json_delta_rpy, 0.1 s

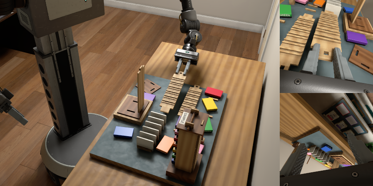R 420 -402 1006, 46 40 -79, -88 11 -45, 77. L 521 320 922, 43 -83 -36, -89 -46 0, 26. Base. Camera 1267 -574 1756, -58 50 -64, 65 76 0

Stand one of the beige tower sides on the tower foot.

{"left": {"position": {"x": 3.7, "y": -4.2, "z": 15.4}, "rotation": {"roll": 2.7, "pitch": 1.7, "yaw": -0.3}, "grip": 0.00}}
